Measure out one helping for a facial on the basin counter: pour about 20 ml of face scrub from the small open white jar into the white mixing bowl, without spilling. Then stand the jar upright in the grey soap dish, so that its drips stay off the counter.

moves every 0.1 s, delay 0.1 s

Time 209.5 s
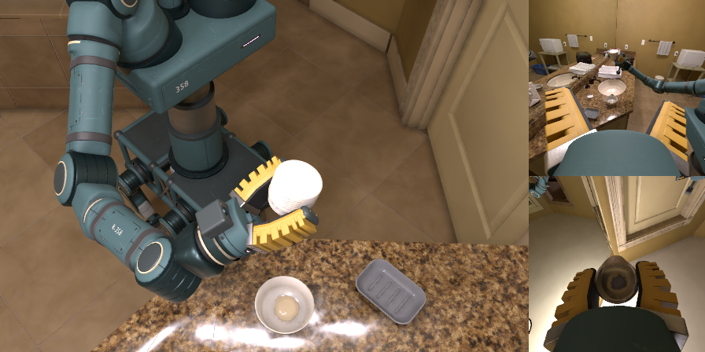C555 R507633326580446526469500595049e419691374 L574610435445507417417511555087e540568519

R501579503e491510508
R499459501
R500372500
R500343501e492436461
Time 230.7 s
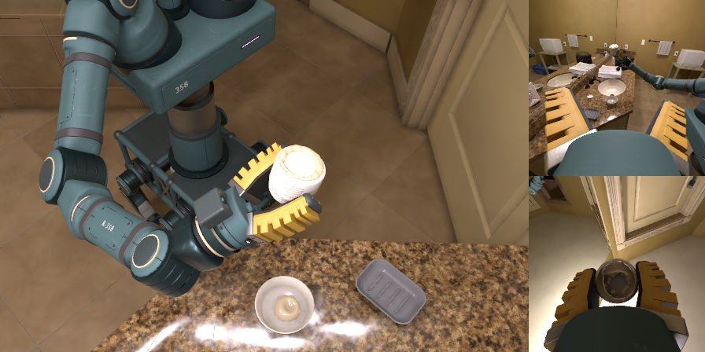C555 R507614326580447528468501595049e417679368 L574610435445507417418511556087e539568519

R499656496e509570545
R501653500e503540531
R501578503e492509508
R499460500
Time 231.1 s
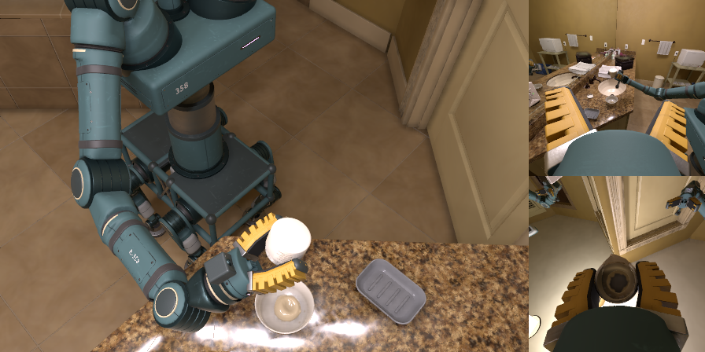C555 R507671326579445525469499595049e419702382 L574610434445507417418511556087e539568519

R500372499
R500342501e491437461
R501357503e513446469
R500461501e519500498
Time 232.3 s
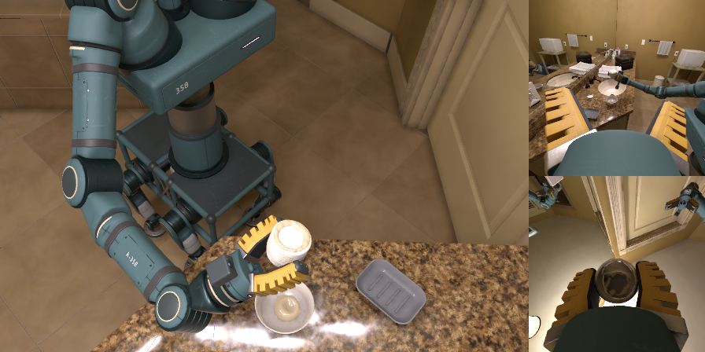C555 R507651325579445526469500595049e416695377 L574610434445507417418511556087e539568519

R500431502e517483489
R500557500e515544523
R499643495e510575544
R500655498e506555538
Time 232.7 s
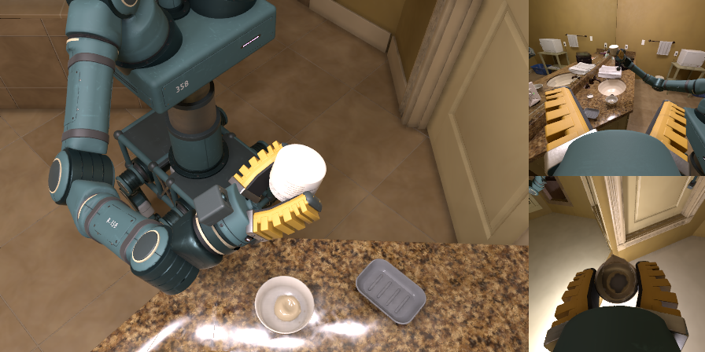C555 R507625326580446526469500595049e419687372 L574610435445507417417511555087e540568519

R501626502e498525520
R500518502e486493495
R500412500
R500396501
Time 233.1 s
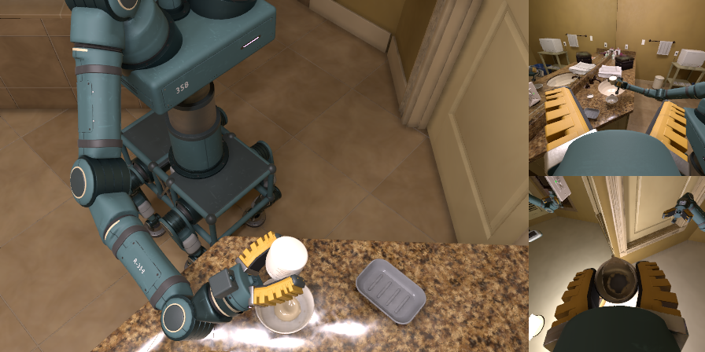C555 R507669325579444525469499595049e418701381 L574610434445507417417511555087e539569519

R500448503
hold
R500501498
hold
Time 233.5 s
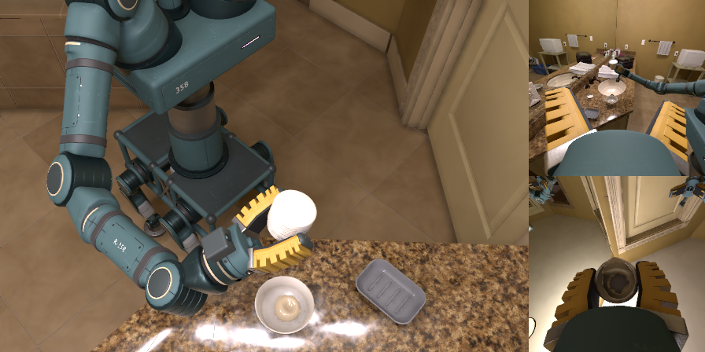C555 R507642326580446526469500595049e414691374 L574610435445507417418511556087e539569519

hold
hold
R500561498
R500620498
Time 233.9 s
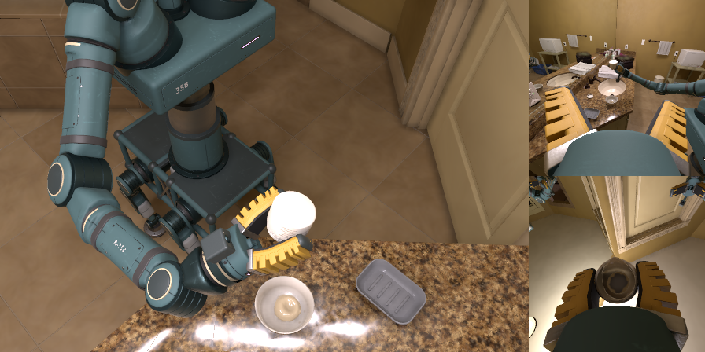C555 R507642326580445526469500595049e414691374 L574610434445507417418511556087e539569519

R500578500
R502461501
R500370501
R499343503e492437462
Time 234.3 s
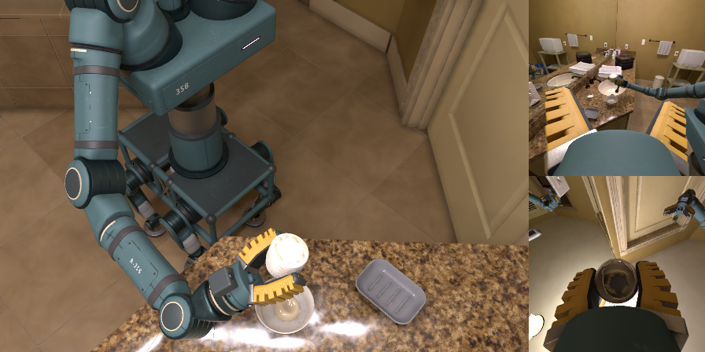C555 R507662325579445526469500595049e417698379 L574610434445507417418510556087e539569519

R500355502e515446469
R501463500e517498498
R500583499e509552528
R498649496e507573544
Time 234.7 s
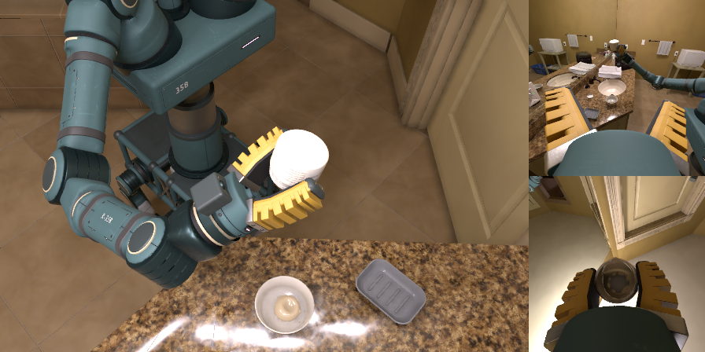C555 R508614326580447527469501595049e418680368 L574610435445507417418511556087e539568519

R500654498e506550536
R502610502e499521518
R500495502
R500395500
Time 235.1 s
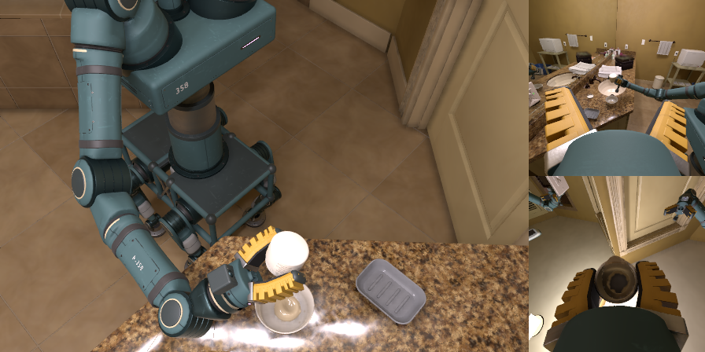C555 R507670325579444525469500595049e420702382 L574610434445507417418511556087e539568519

R499344500
R501339502e506434462
R501432502e517484490
R500560500e514545524
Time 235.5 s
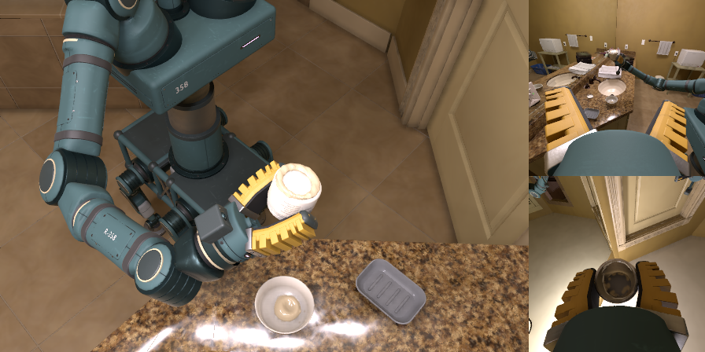C555 R507618325580446527468501595049e416680368 L573610434445507417418511556087e540568519

R498643495e510575544
R500654498e505554538
R501628502e497526520
R500520502e486493495
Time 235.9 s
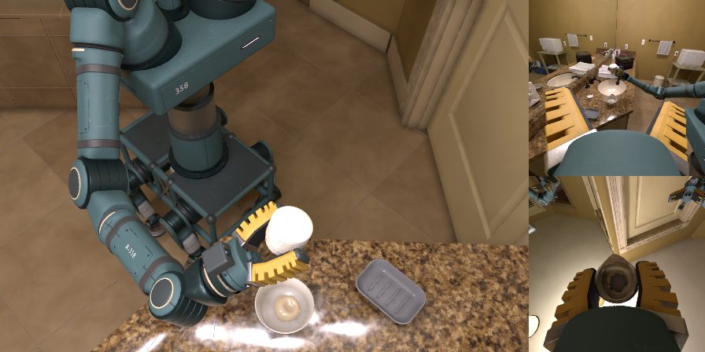C555 R507657325579445526469500595049e420700380 L573610434445507417418511556087e539569519

R500409499
R500348501e484441462
R500337503e503435462
R500402502e517469482
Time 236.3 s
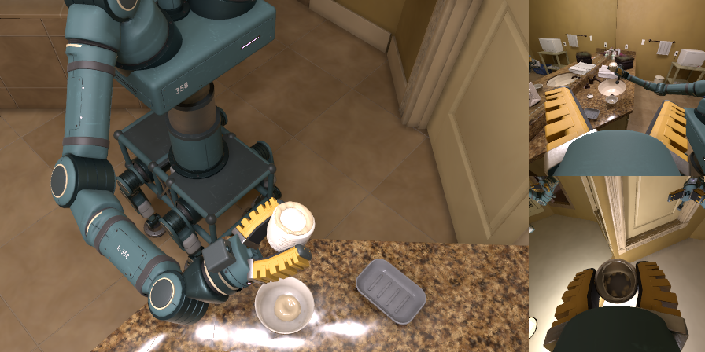C555 R507639325580446527469500595049e415689373 L573610434445507417418511556087e539568519

R500524500e516529514
R499625496e511570540
R500658497e507565543
R502649501e501535528
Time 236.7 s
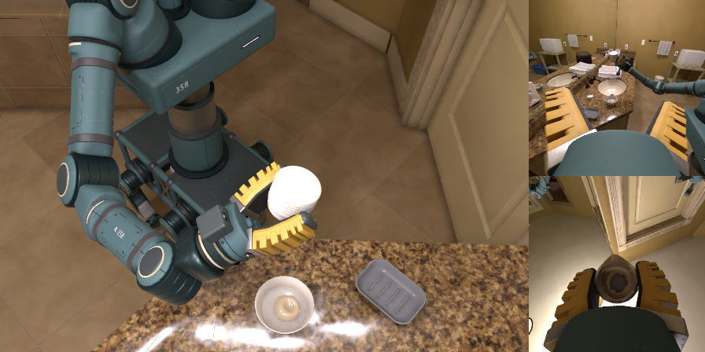C555 R507636326580445526469500595049e420693375 L574610435445507417417511556087e539569519

R501557502e491504504
R499440500
R500359500
R500337502e494432459
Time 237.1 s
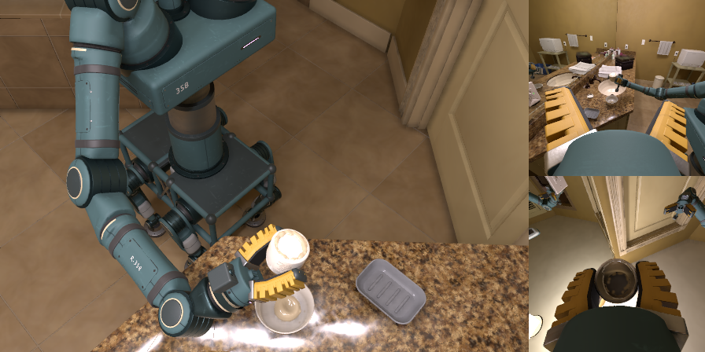C555 R507659325579445526469500595049e417698379 L574610434445507417417511556087e539569519

R500380502e513456475
R500496501e516515507
R499609496e511564536
R499655496e509569544
